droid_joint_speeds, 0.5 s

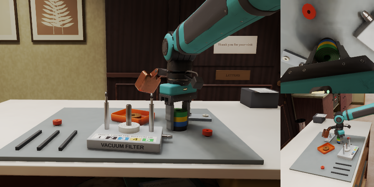R joints 16 12 93 0 75 -25, 744 -197 27, 0 0 -100, -16 99 0, 53. Base. Camera 219 211 231, 87 -47 -17, -47 -88 0

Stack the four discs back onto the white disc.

[-0.03, -0.04, -0.15, 0.00, 0.19, 0.03, 0.61, 0.000, 0.000, 0.000]
